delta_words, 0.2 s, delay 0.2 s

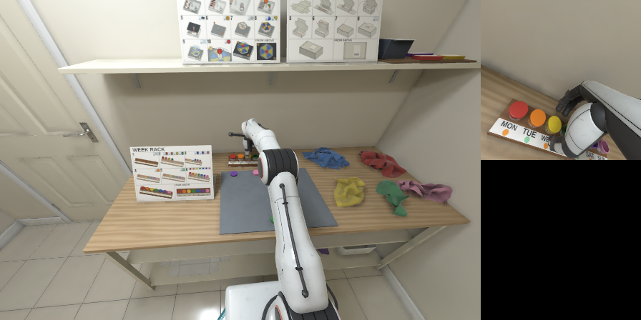R 54 650 882, 0 100 0, 14 0 99, 58, tips 21 27 177, 34 106 178, 8 106 178, -14 57 89, -30 56 81. Base. Camera 736, 0 63 78, 100 0 0

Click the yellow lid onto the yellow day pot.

R left 4 down 5 near 32 tipaway 0 open 1t500499500m501500500r500500504l500501502
